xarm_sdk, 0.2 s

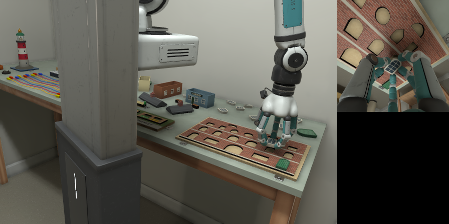R 357 -271 897, 0 0 -100, 10 -99 0, 33, tips 0 -22 146, 31 -10 146, 13 17 146, -18 25 147, -30 -10 146. Base. Camera -372 -625 1244, 61 71 -35, 77 -63 6
arm.set_servo_cartesian([357.3, -271.0, 896.6, 180.0, 0.3, 5.9])
arm.set_gripper_position(179)
arm.move_thumb(0.0, -22.3, 146.4)
arm.move_index(31.2, -10.1, 146.5)
arm.move_middle(13.0, 17.0, 146.5)
arm.move_ring(-17.6, 24.7, 146.8)
arm.move_little(-29.8, -10.2, 146.2)
base.move(0.0, 0.0, 0.0)

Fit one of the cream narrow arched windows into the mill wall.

arm.set_servo_cartesian([357.1, -270.6, 890.8, 180.1, -0.2, -0.1])
arm.set_gripper_position(98)
arm.move_thumb(0.0, -20.1, 145.9)
arm.move_index(27.9, -8.9, 145.5)
arm.move_middle(11.4, 14.1, 145.2)
arm.move_ring(-14.7, 21.4, 144.9)
arm.move_little(-27.4, -8.9, 145.3)
